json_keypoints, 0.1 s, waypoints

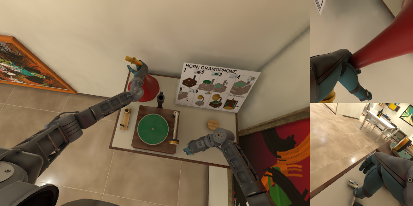R 347 -161 63, -5 -5 -100, -60 80 0, 55, tips 15 12 124, 24 82 125, 6 82 125, -10 40 67. L 657 346 218, 56 82 -11, -83 56 -4, 23, tips 14 2 124, 19 -35 72, 6 -36 69, -9 -34 63. Base. Head 24 69. Camera 211 23 939, 33 15 -93, 41 -91 0
{"right": {"points": [353.6, -155.3, 182.5, 369.7, -190.5, 62.9, 324.7, -130.8, 62.7], "thumb": [14.9, 12.1, 124.3], "index": [23.6, 82.1, 125.4], "middle": [6.0, 81.6, 125.1], "ring": [-9.8, 40.2, 66.6]}, "left": {"points": [589.8, 247.9, 231.1, 639.6, 358.2, 216.8, 674.8, 334.3, 218.5], "thumb": [14.1, 1.9, 124.2], "index": [19.4, -35.4, 72.0], "middle": [5.7, -36.0, 69.0], "ring": [-9.3, -33.9, 63.2]}, "base": [0.0, 0.0, 0.000], "head": [0.421, 1.198]}

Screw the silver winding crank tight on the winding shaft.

{"right": {"points": [353.5, -156.3, 179.5, 366.4, -188.4, 59.7, 326.1, -133.8, 59.9], "thumb": [14.8, 17.1, 124.3], "index": [23.6, 77.1, 125.4], "middle": [6.0, 76.6, 125.1], "ring": [-10.1, 39.6, 66.0]}, "left": {"points": [590.0, 247.1, 230.0, 638.8, 358.1, 216.5, 675.4, 333.4, 218.0], "thumb": [14.0, 2.1, 124.1], "index": [19.6, -37.2, 67.6], "middle": [5.6, -39.1, 63.4], "ring": [-9.7, -37.9, 59.8]}, "base": [0.1, 0.0, -0.001], "head": [0.414, 1.194]}
